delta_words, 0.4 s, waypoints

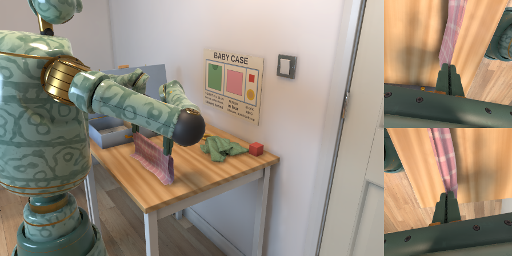R -86 469 988, -10 99 -6, 81 12 58, 2. L -235 470 1200, -11 99 -7, -82 -13 -55, 2. Base. Camera 592, 0 36 93, 100 0 0

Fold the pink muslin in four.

R right 21 down 29 away 14 tipnear 3 tipleft 4 close 2 L right 21 down 29 away 15 tipnear 3 tipleft 4 close 2 B500500500
